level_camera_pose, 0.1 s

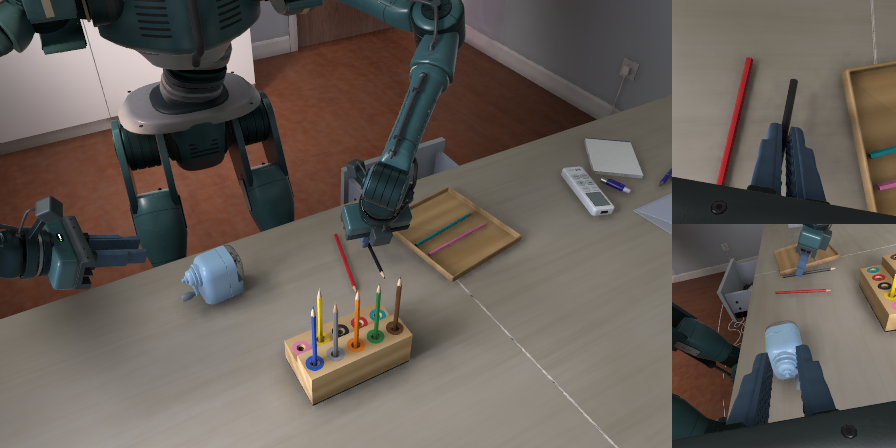R -300 589 630, 76 42 50, 54 1 -84, 22. L 60 719 796, -8 90 42, 97 -3 24, 6. Base. Camera 762, 0 65 76, 100 0 0
R425647407576542550554501416022 L515680449492590542597497524006 B500500500

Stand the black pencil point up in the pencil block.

L513676444496596529597496525000
